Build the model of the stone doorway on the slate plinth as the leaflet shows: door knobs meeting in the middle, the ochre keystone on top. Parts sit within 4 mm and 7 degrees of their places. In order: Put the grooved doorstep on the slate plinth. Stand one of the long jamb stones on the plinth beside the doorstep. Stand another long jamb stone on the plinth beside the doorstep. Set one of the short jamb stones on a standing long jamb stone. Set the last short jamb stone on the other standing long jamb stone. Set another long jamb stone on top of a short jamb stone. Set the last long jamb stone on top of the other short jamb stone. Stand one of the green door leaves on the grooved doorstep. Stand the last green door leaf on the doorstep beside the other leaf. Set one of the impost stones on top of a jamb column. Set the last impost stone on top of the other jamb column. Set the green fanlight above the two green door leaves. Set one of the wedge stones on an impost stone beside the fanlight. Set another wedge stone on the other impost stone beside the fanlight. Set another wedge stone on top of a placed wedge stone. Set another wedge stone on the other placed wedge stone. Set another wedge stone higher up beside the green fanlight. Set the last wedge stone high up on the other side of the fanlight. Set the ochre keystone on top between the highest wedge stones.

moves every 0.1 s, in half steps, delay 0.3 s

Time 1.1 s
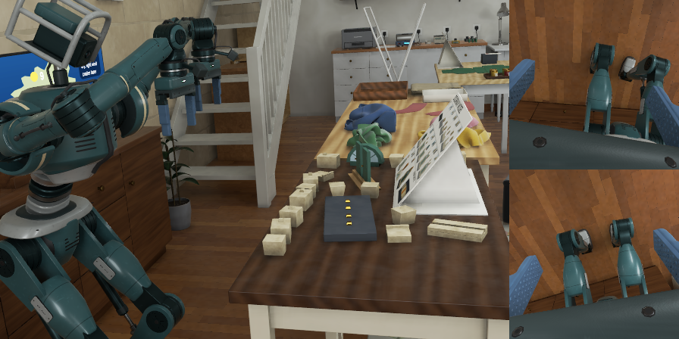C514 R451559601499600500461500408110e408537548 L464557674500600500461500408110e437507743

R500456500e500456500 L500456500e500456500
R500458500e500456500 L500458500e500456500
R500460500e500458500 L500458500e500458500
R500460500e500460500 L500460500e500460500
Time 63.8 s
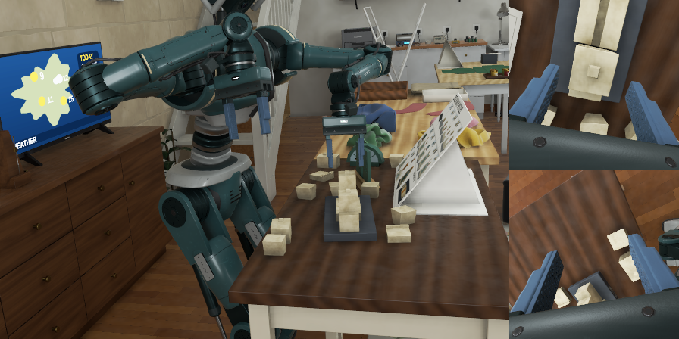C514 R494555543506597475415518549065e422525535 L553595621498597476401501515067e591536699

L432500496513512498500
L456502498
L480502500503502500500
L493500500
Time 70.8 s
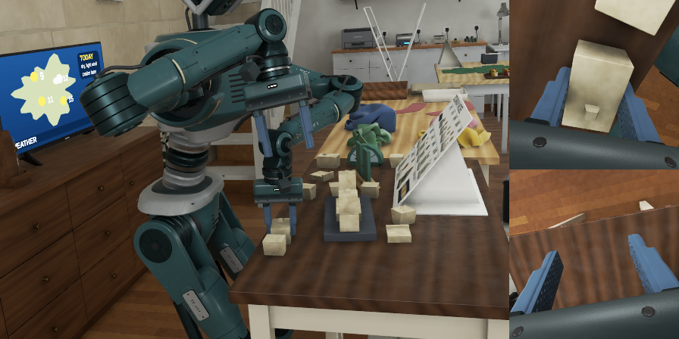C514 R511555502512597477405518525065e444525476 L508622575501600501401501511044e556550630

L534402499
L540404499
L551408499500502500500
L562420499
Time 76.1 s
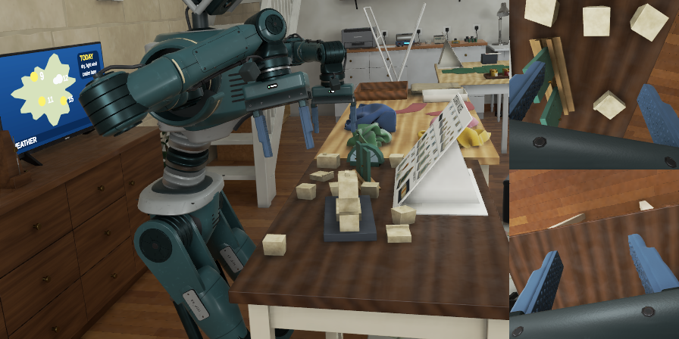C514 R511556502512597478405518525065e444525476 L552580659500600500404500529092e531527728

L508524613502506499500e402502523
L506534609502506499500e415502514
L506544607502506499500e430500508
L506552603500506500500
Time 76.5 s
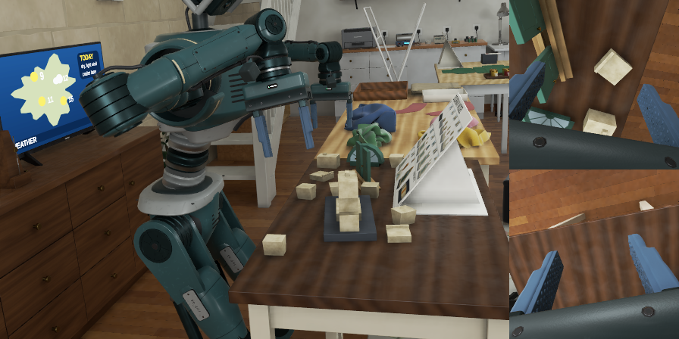C514 R511556502512597478405518525065e444525476 L554583683499600500406499533092e506527738

L507556600500506500500
L507556600502506499500
L506556598502506499500
L505556599500506500500e494502500
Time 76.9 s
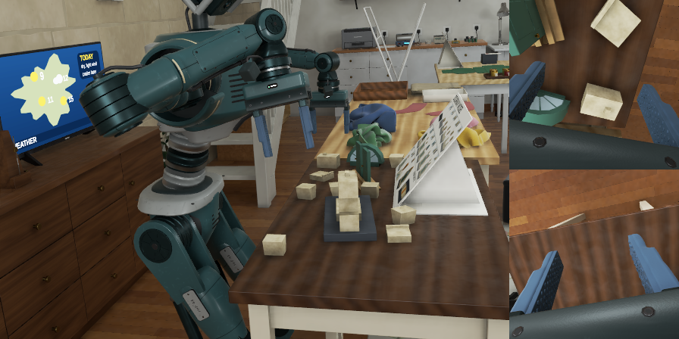C514 R511555502513597478405518525065e444525476 L555592705499600499407499537092e490527740

L505550584500506500500e498506501
L505536562
L503520535502502499500
L501508514
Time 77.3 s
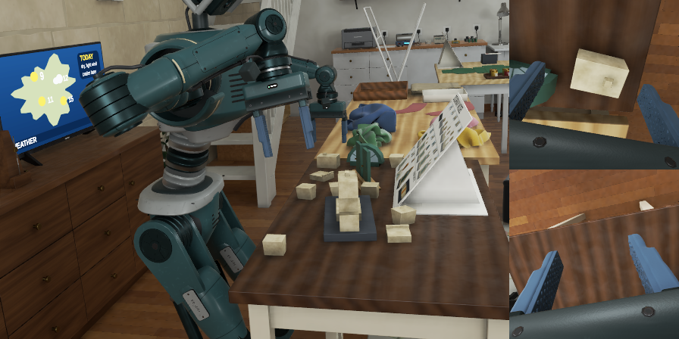C514 R511555502512597478405518525065e444525476 L556604726499600499409499541092e486526740

hold
hold
hold
hold
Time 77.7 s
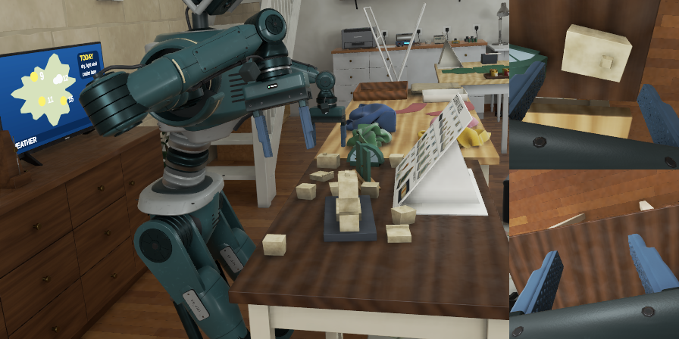C514 R511556502512597478405518525065e444525476 L556608732499600500409499542092e487526740

L497510493
L494524485
L494536485
L496540489
L497538493
L499530496
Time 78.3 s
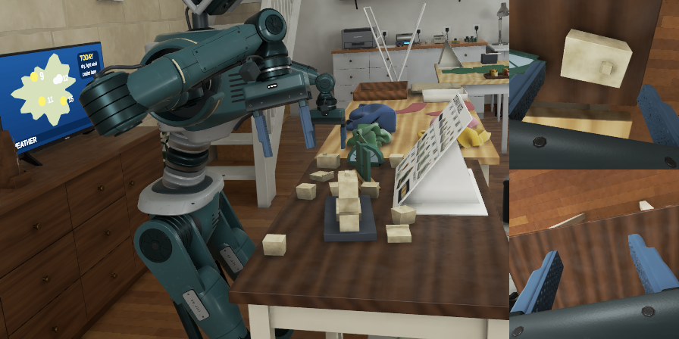C514 R511555502512597477405518525065e444525476 L556611731499600500409499542092e487526740

L500518500
hold
hold
L499500498502500499467
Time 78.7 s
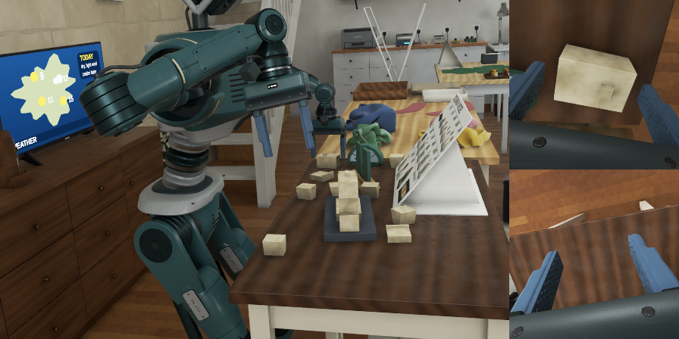C514 R511555502512597477405518525065e444525476 L555618729499600500409499542092e491526740

hold
hold
hold
hold
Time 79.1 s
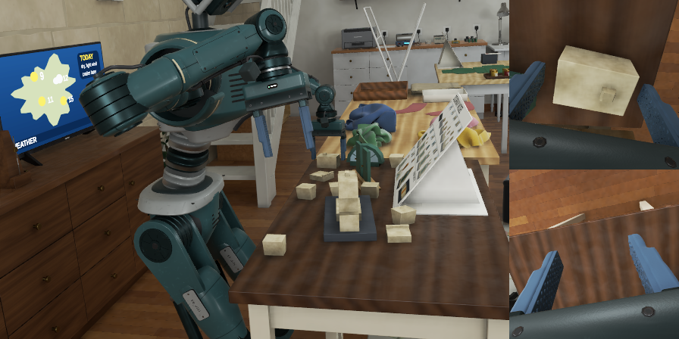C514 R511555502512597477405518525065e444525476 L555619729499600500409499542089e491526740

hold
hold
hold
L499484498
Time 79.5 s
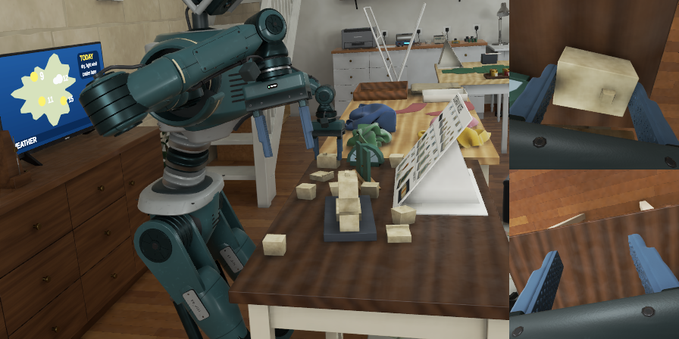C514 R511556502512597477405518525065e444525476 L555619729499600501409499542067e491526740

L499466492498496501500
L500456468498482501500
L501456442500470500500e492508501
L499464427500464500500
L500474423497464499500
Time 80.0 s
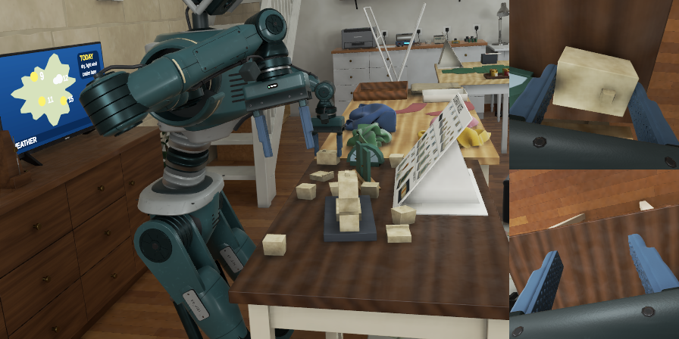C514 R511555502512597477405518525065e444525476 L555615728499600500408499540067e489526740

L500480423498464501500
L500480423498462501500
L499480421500460500500
L498480423500460500500
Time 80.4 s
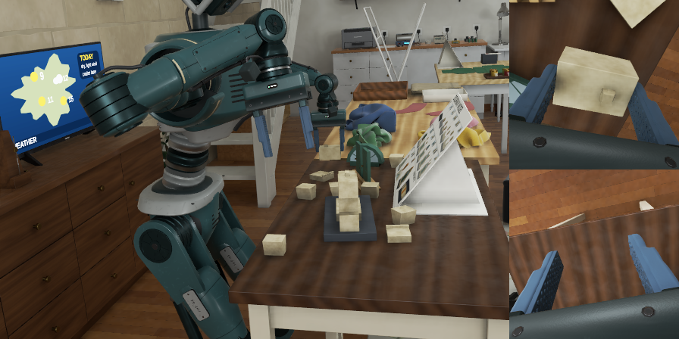C514 R511555502512597477405518525065e444525476 L555608713499600500401500516067e489526740

L500480423498462501500
L500478423497462499500
L500480423499462498500
L499480421500462500500
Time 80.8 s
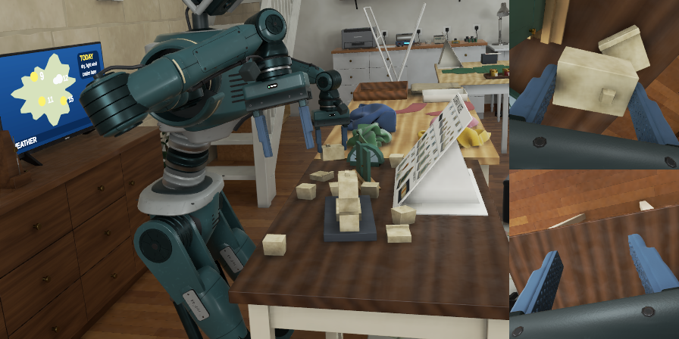C514 R511555502512597477405518525065e444525476 L555604697499600500401499487067e496527740

L500480423498462501500
L500480423498460501500
L500478423498460501500
L498478423500462500500
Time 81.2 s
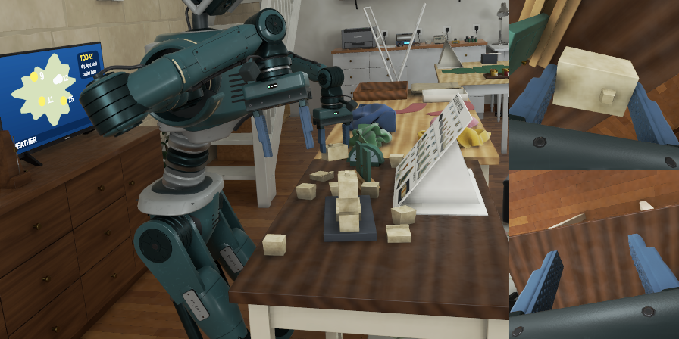C514 R511555502512597477405518525065e444525476 L555600680500600500408500461067e507528738

L498480423500462500500e579498465
L497480422498462501500e579494456
L501480425498462501500
L498480423498460501500
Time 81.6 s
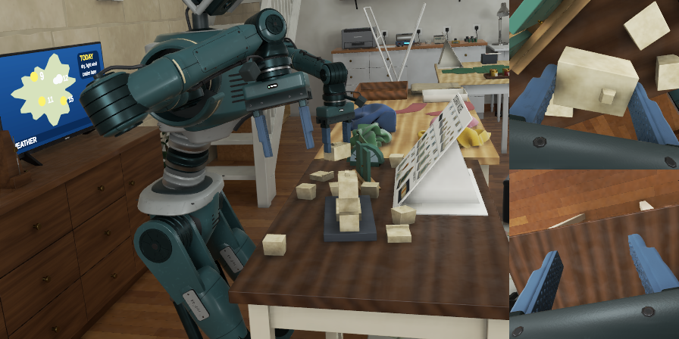C514 R511555502512597477405518525065e444525476 L555595664501600500422501437067e521529733

L500480423500462500500
L498480423501462502500
L500478423500462500500
L500478423498460501500e557490431
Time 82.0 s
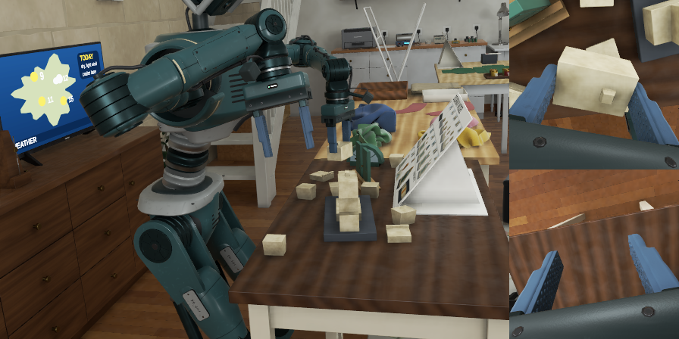C514 R511555502512597477405518525065e444525476 L554591648501600500443501418067e538528723

L499480425498462501500e550486431
L498482430500464500500
L500484444500472500500
L500488461498482501500
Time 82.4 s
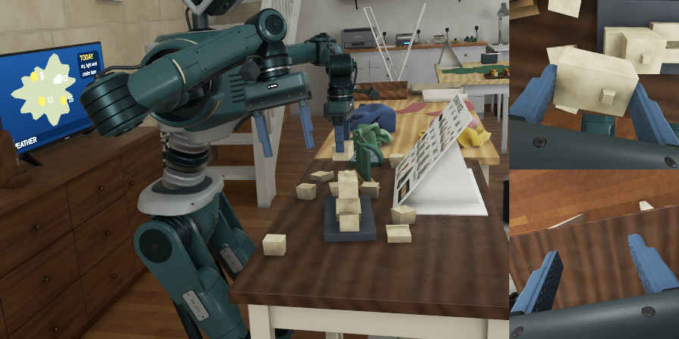C514 R511556502512597477405518525065e444525476 L554587632500600501468501405067e552527708

L499494481498490501500
hold
hold
hold
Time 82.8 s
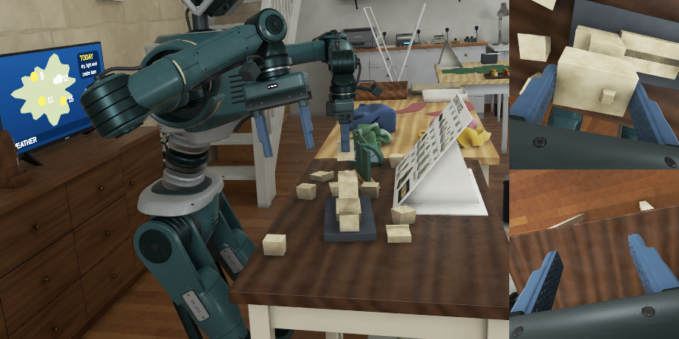C514 R511555502512597477405518525065e444525476 L554584621500600501485501401067e559525696

L501512502
L503524501503502501500
L503532501
L500534500
